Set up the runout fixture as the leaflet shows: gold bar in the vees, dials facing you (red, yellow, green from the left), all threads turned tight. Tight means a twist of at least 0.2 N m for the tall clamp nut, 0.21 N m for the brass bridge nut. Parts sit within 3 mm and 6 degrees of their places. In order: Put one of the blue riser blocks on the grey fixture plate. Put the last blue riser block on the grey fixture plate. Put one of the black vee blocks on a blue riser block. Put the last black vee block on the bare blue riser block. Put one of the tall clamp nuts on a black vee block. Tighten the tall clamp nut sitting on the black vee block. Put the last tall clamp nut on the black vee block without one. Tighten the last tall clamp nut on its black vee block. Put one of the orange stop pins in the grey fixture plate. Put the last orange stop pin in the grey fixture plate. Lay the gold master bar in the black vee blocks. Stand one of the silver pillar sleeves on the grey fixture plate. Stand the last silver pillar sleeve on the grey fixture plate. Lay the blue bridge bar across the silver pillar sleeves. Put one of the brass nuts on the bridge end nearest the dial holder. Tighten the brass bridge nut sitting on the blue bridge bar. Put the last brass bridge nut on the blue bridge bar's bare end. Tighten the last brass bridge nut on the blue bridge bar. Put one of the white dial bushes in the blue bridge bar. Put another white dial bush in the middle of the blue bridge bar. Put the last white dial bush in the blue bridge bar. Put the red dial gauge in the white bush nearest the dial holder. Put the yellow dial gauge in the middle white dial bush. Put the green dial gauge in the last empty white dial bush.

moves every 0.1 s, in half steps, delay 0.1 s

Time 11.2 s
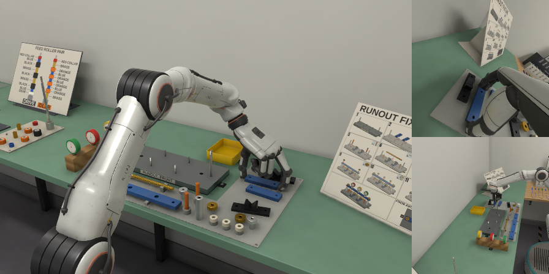C525 R547662518500600499587499450111t521501677i534632678m508634678r486557594l469556585e470566443

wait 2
Rt500507500i499496500m500497500
Rt501522501i499489501m500489500r500501496l501500497
Rt501536499i499483501m500482499r500500496
R499500498t502539498i499480501m500481499r500500496l501501496
R498484496t502539497i499478500m500481498r500500496l501501496
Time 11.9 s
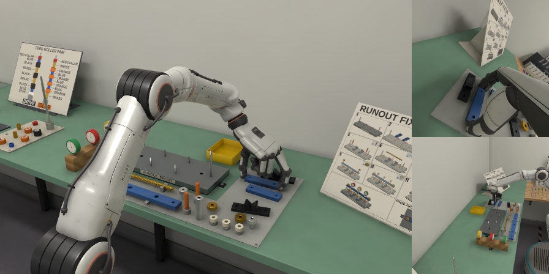C525 R546662518500600499587500450104t521505677i534631678m509631678r486557590l470556582e470566443

R498460496r500500496
R499426498r500501496l500501497
R496408500500498500500r500501496l500501497
R475408506500486500500
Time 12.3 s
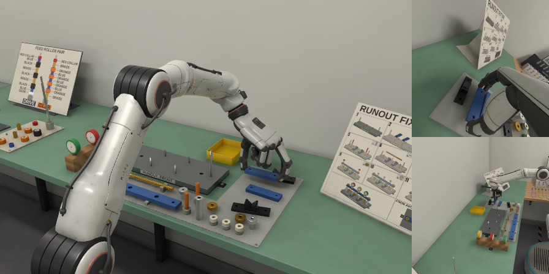C525 R546652518500600500587500450104t521505677i534630678m509630678r486558585l470557577e469563441

R452420514500476500500i498479500r499501496l500501497
R439440520500470500500
R431460523500466500500r500501497l500501497
R430472523501464502500r500502498
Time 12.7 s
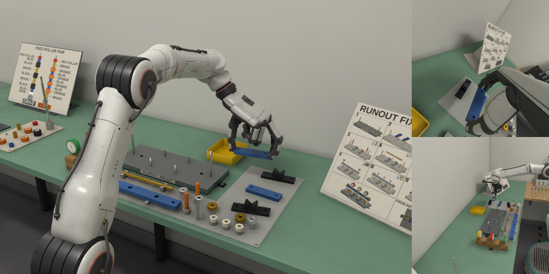C525 R537637521500600500593500464104t521505677i534630678m509630678r486559581l469559574e463556435

R431478523501464502500
R433484522500464500500
R431488523501464502500
R431492521503464501500
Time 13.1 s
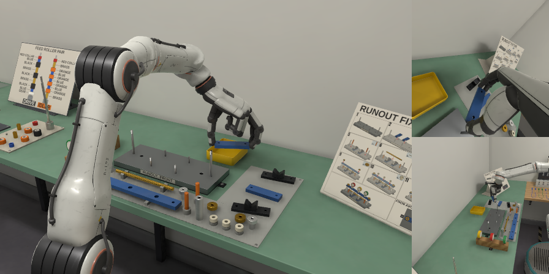C525 R520633527500600499600500496104t521505677i534630678m509630678r486560580l469559572e455550428

R432496520503466501500
R432498520501466502500
R433496522501464502500
R433496522503464501500
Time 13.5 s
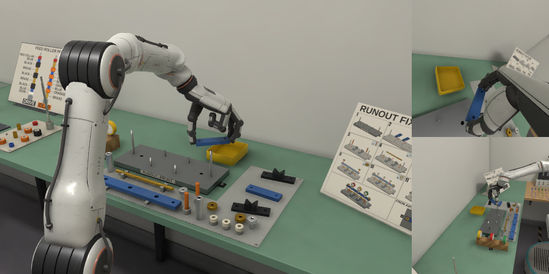C525 R505632532500600499597500523104t521505677i534630678m509630678r486560580l469559572e450547422

R431496523503466501500
R431498523501466502500
R433498522501466502500
R432498520503464501500
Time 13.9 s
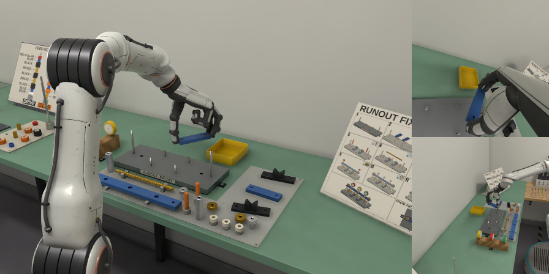C525 R490632537500600499588500548104t521505677i534630678m509630678r486560580l469559572e446545418

R431498521503464501500
R433500522502464504500
R435506521502464504500
R433514522501466502500
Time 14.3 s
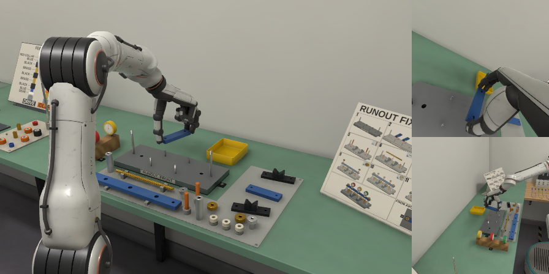C525 R474633543500600499571501571104t521505677i534630678m509630678r486560580l469559572e444544416

R435524521501466502500
R446540516503472501500
R462552512503480503500
R481554506502490504500
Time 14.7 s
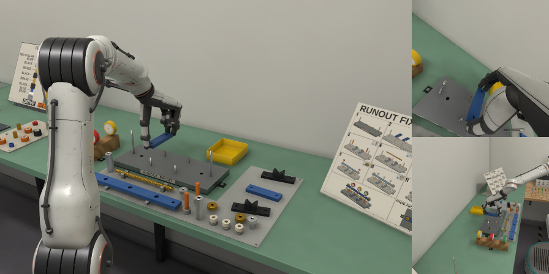C525 R461640547501600499553500585104t521505677i534630678m509630678r486560580l469559572e443544417

R496544500
R501524497
R503506497
hold
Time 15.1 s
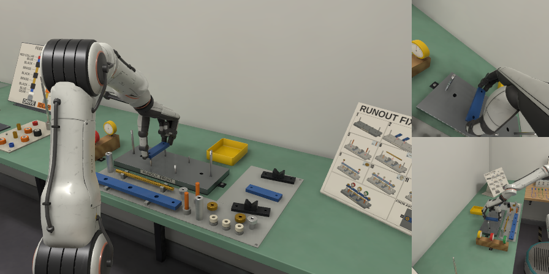C525 R460648548499600499550501587104t521505677i534630678m509630678r486560580l469559572e443546420

hold
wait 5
R503498497
hold
R504498498502500499500
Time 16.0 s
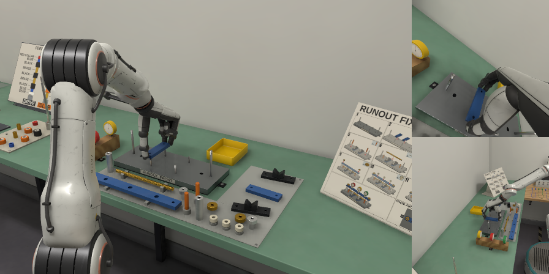C525 R460648547499600500550501586104t521505677i534630678m509630678r486560580l469559572e443545420

R504500498
R503502497
R503504497
R501506497
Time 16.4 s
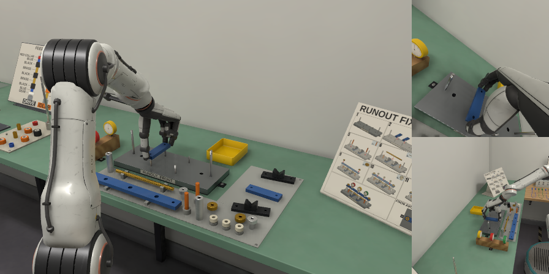C525 R460649548500600500550500586104t521505677i534630678m509630678r486560580l469559572e443545420

R501508497
R501508497
R501508497
R501508497
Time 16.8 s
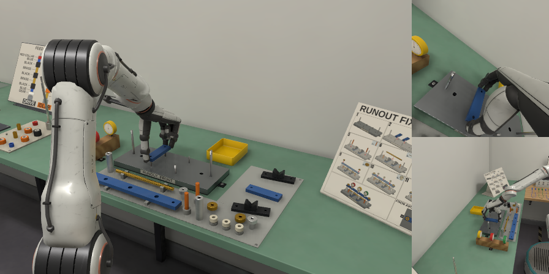C525 R460651548500600500550500586104t521505677i534630678m509630678r486560580l469559572e443546421

R501508497
R501508497
R501508497499500498500
R501508497
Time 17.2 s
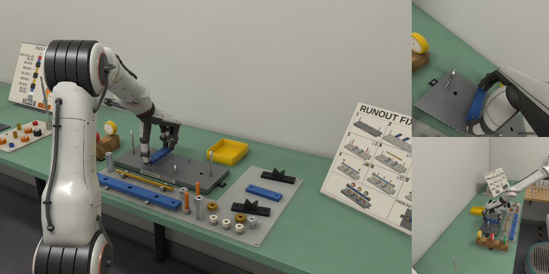C525 R461654548500600500550500586104t522505677i534630678m509630678r486560580l469559572e443546422

R501508497
R501508497
R501508497
R501508497
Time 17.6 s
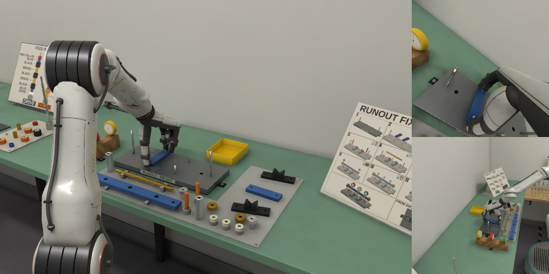C525 R461656548500600500550500586104t522505677i534630678m509630678r486560580l469559572e443547423

R501508497
R501504497
hold
hold
R501498497
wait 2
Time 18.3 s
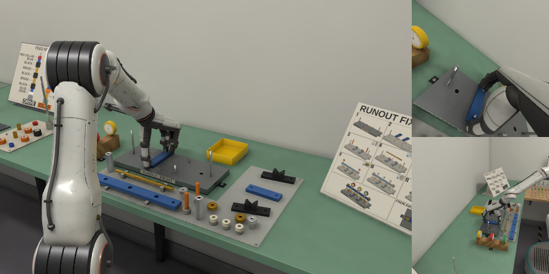C525 R461658548500600500550500586104t522505677i534630678m509630677r486560580l469559572e443547424

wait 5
Rt501527499i499485501m499487500
Rt500508500i500496500m500496500
Rt500499500i500501500m500501500
Rt500499500i500501500m500502500
Rt500499500i500502500m500502500r501500500l499500500
Rt500499500i500502500m500502500
Rt500495500i500505500m500505500r500499502l500499502
Rt499495500i500504500m500505500r499499505l502498505
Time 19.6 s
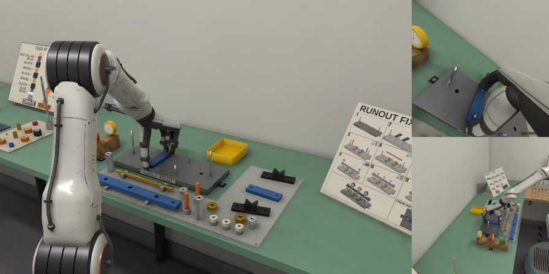C525 R461658548500600500550500586109t522502677i534632678m508633678r487560580l468559572e443547424

Rm501505500r499498505l502496506
Rt500499500m501502500r500498509l501498507
R501492497
R501472497m500499500r500499506l501500505
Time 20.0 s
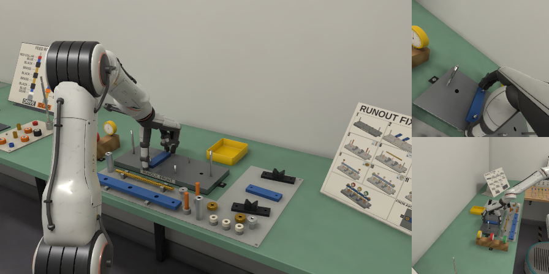C525 R461658548500600500550500586120t521497677i534636678m509638678r486558587l469555579e443547424

R501446497t500499500i500501500
R506418493500504500500r500500502
R514408487500508500500l500500501
R538420477501520502500r500500501
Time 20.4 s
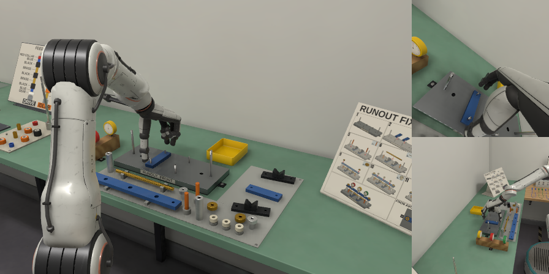C525 R461647547500600500551500586120t521496677i534637678m509638678r486557593l470555584e443545420

R559446466500532500500
R569466462498536501500
R568478460498536501500
R572490459497538499500
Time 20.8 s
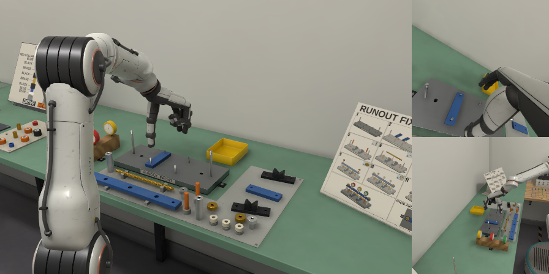C525 R472634542500600501568500574121t521496677i534637678m509638678r486557594l470555584e443543413

R570494460499538498500
R569498462499536498500
R570500460497536499500
R570500460497538499500
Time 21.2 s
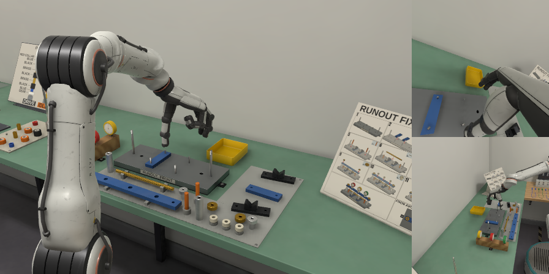C525 R487632534499600501585500552121t521496677i534637678m509638678r486557594l470555584e445543412

R570500460499538498500
R569500462499536498500
R571500461497536499500
R569500462497536499500
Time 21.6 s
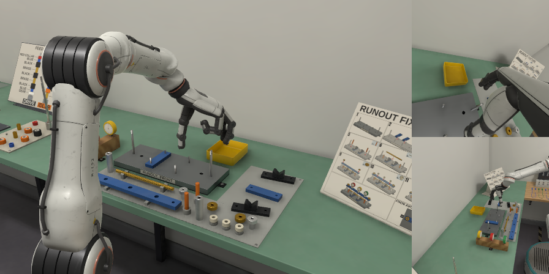C525 R502632525499600501596500526121t521496677i534637678m509638678r486557594l470555584e447543413

R568500460497538499500
R568500460497538499500
R569502462499536498500
R568504460499536498500
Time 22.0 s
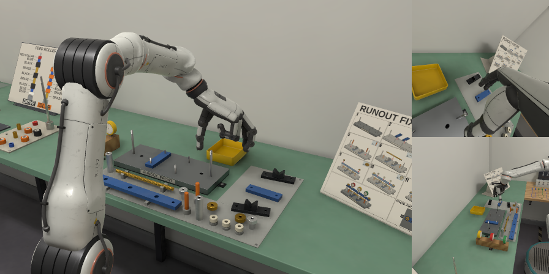C525 R515632518499600501600501502121t521496677i534637678m509638678r486557594l470555584e451545417

R570508460497538499500
R570514460497538499500
R571520461497536499500
R569532462497536499500
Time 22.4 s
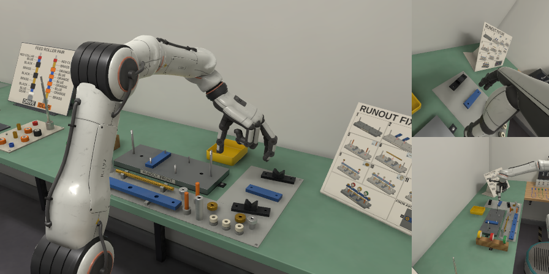C525 R532634509499600501596501471121t521496677i534637678m509638678r486557594l470555584e457548422

R563544464499534498500
R543562473499522498500
R523570484499512498500
R508564492
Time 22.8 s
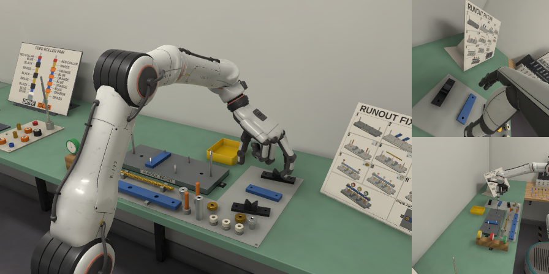C525 R545644503499600500586501449121t521496677i534637678m509638678r486557594l470555584e465553428

R501544497
R497522499
hold
hold
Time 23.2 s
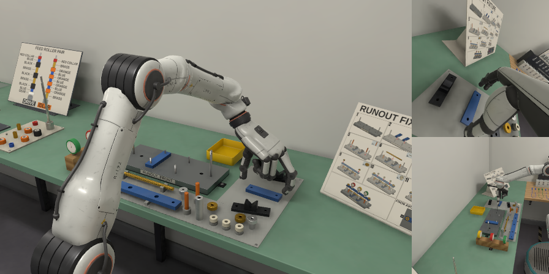C525 R546655502499600500585500447121t521496677i534637678m509638678r486557594l470555584e467555431

hold
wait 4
R499512498
R499526498500502500500
R497532499
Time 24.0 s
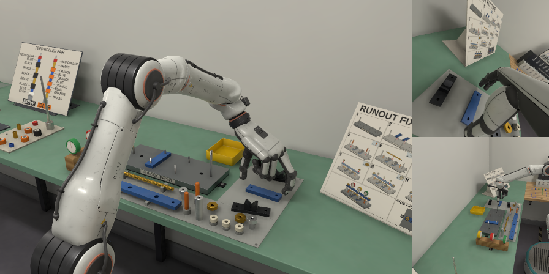C525 R546656502500600500585500447121t521496677i534637678m509638678r486557594l470555584e467555431

R498526501
R499520498
R501512497
R499506498
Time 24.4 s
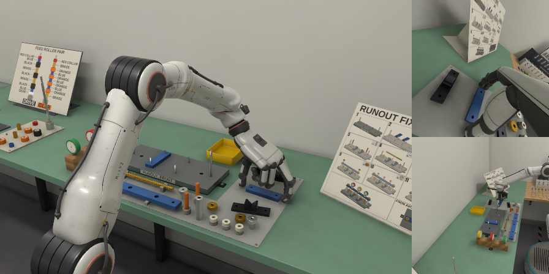C525 R546662502500600500585500447121t521496677i534637678m509638678r486557594l470555584e468557433

hold
hold
Rt500502500i500497500m500496501
Rt500505500i500495500m500494501
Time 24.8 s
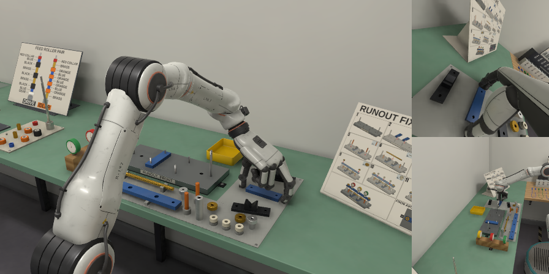C525 R546663502500600499584500447121t521496677i534637678m509638677r486557594l470555584e468557433

Ri500495500
Rt500504500i500495500
Rt500504500i500495500m500495500
Rt500504500i500495500
Rt500506500i500497500m500497500
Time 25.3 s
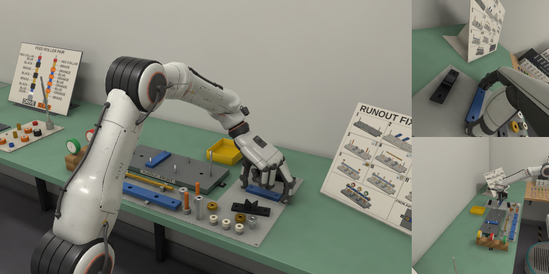C525 R546662502500600499585499447111t522501677i534631678m509636678r486557594l470555584e468557433

Rt501521501i499490501m500490500r500501497l500501497
Rt501535499i498483501m500483500r500500496l501501496
Rt502539498i498480500m499482499r500500496
R499498498t502540497i498476500m499483499r500500496l501501496
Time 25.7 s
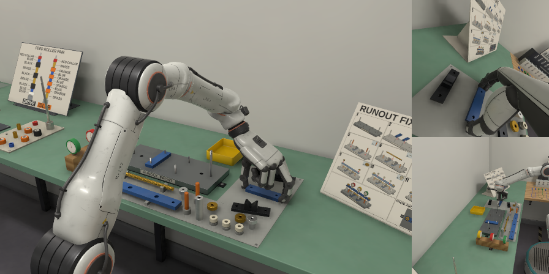C525 R546662502500600499585500447105t521504677i534630678m509632677r486557592l469556583e468557433

R499482498r500500496
R497458499501498502500m500483499r500501496l501501497
R489426505500492500500i499476500r499501496l500501497
R478410509500484500500
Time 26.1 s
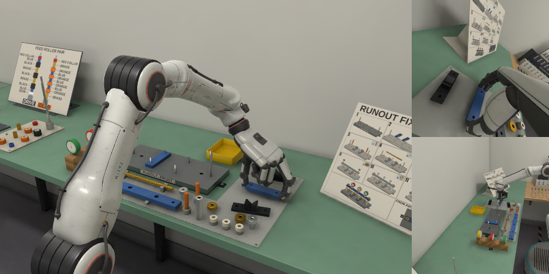C525 R546659502499600500585500447104t521505677i534630678m509630678r486557586l470557578e467556432

R464414517500474500500r499501496l500501497
R455424521500466500500
R449440524500464500500t503540497r500501497l500501497
R449454524501464502500
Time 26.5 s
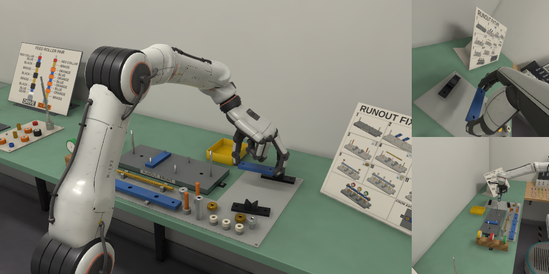C525 R538640506500600500593500464104t521505677i534630678m509630678r486558582l469559574e460549424

R448464526501464502500r500502499
R450470526502464499500
R449478524502464499500
R449482524501464502500
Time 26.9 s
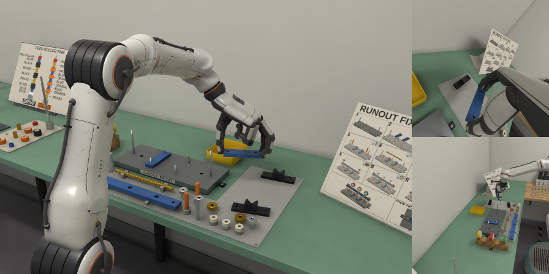C525 R527632512500600499600500492104t521505677i534630678m509630678r486560580l469559572e454545417

R449486524501464502500
R451490523501466502500
R449492524503464501500
R452496525503464501500
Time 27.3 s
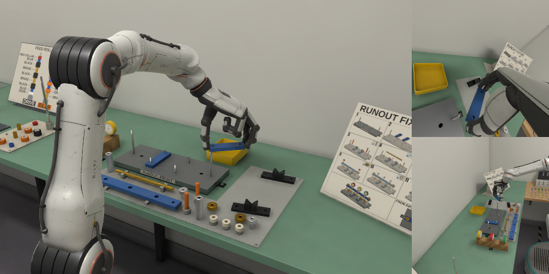C525 R516630518500600499598500519104t521505677i534630678m509630678r486560580l469559572e450543412

R452500525503464501500
R450504526501464502500
R449506524501464502500t504540497i498476500r499501499
R449508524503464501500
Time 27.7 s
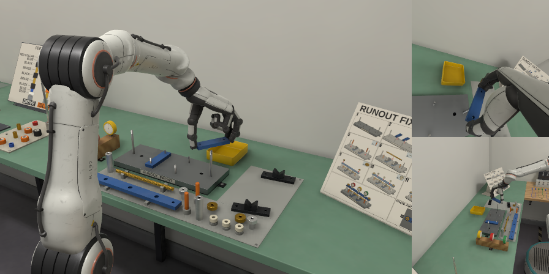C525 R505630523500600499589500546104t521505677i534630678m509630678r486560580l469559572e448542408

R449512524503464501500
R450518526502464504500
R452524525502464504500
R453530522503466501500
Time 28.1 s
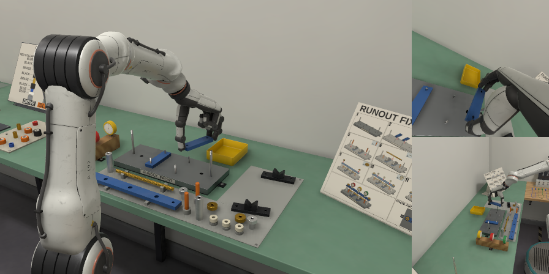C525 R494633529500600499573501569104t522505677i534630678m509630678r485561579l469559572e446541407

R455538521503468501500
R460546519501472502500
R477550512502482504500
R489542505503492503500
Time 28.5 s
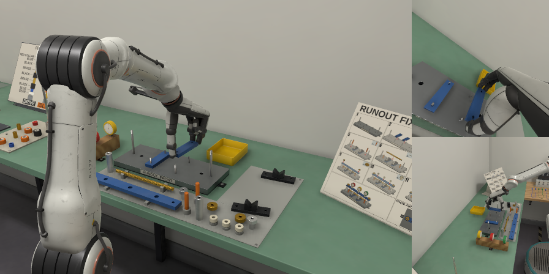C525 R484642534501600498553501585104t522505677i534630678m509630678r485561579l469559572e446542410

R497524499
R499508498501500502500
R501498497
hold
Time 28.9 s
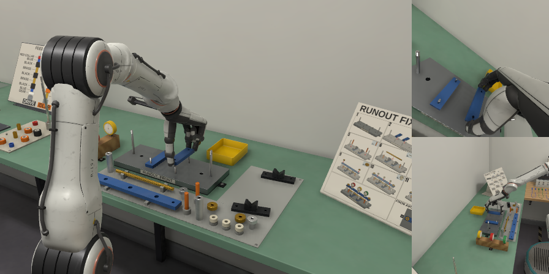C525 R482648535500600499550501587104t522505677i534630678m509630678r485561579l469559572e447543412

hold
hold
R501498497502500499500
R502502495504500498500
R502504495
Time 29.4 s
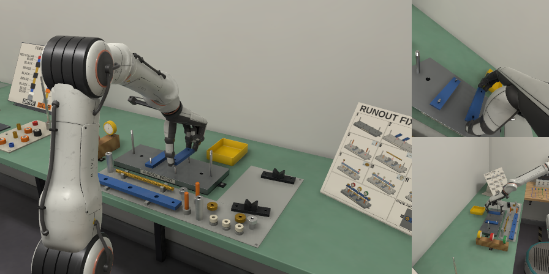C525 R482648535500600499550501587104t522505677i534630678m509630678r485561579l469559572e447543412

R500508496
R499508498
R499508498
R501508497
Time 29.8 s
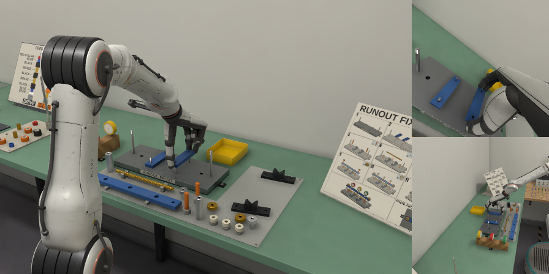C525 R482650535500600500550500587104t522505677i534630678m509630678r485561579l469559572e447543412

R501508497
R501508497t502540497
R499508498
R499510498
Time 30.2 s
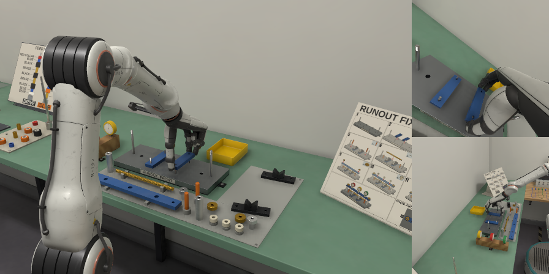C525 R482652535500600500550499587104t522505677i534630678m509630678r485561579l469559572e447543413

R501508497
R501508497
R501508497
R499508498
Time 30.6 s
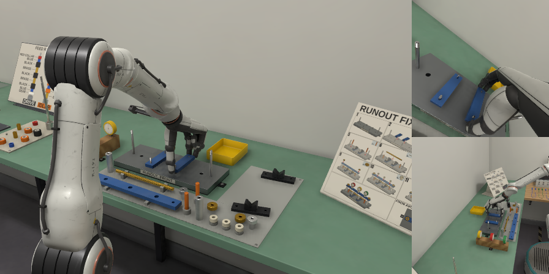C525 R482655535500600500550500587104t522505677i534630678m509630678r485561579l469559572e448543414

R499508498
R499508498
R501508497
R501504497
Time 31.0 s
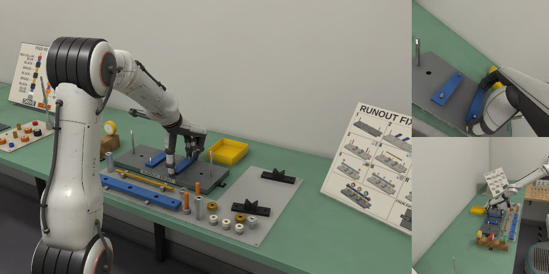C525 R482657535500600500550500587104t522505677i534630678m509630678r485561579l469559572e448544415

hold
hold
R501498497
hold
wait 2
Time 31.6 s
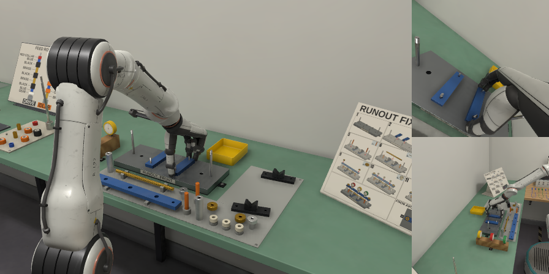C525 R482658535500600500550500587104t522505677i534630678m509630678r485561579l469559572e448544415

Rt500524500i499486501m500490500
Rt500504500i500498500m500498500
Rt500499500i500501500m500501500
Rt500499500i500501500m500501500
Rt500499500i500502500m500502500
Rt500499500i500502500m500503500r501500500l499500500
Rt500495500i500505500m500505500r501498503l500498503
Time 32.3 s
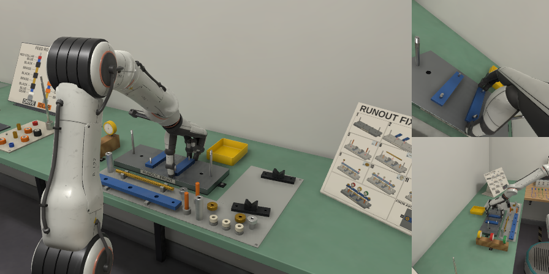C525 R482658535500600500550500587109t522502677i534632678m509632678r485561579l469559572e448544415

Rt500494500i500504500r501499505l500498505
Rt500496500m500502500r501496507l501498508
Rr500498509l500500505
R499490498r499499506l501500504
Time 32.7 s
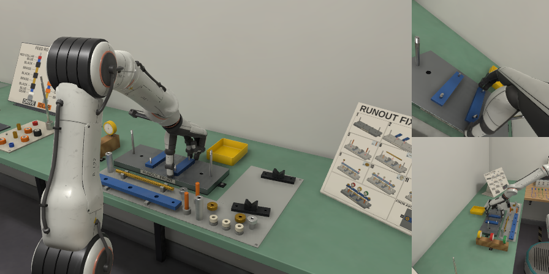C525 R482658535500600500550499587119t522496677i534636678m509637678r487557586l468557579e448544415

R499468498r499501505l501500502
R501440497t500504500i499495500m500495500r499500504l502498504
R504414494t500510500i499490500m500490500
R512406486500508500500t499511500i500488500m500488500r500500501
